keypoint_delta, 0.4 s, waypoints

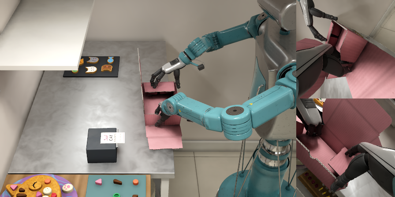R 83 1062 1497, -20 98 -7, -95 -21 -22, 96, tips 15 -14 122, 22 101 125, 4 107 125. L 42 1115 1306, -41 91 0, 4 1 -100, 0, tips 14 -38 124, 20 -50 125, 5 -51 124. Base. Camera 2015, 0 60 80, 100 0 0

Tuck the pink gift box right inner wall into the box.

R489509493526491516524518510t501504502i499503499m500499501 L498516498504502497504502497t506470486i499521489m500506497 B500500500
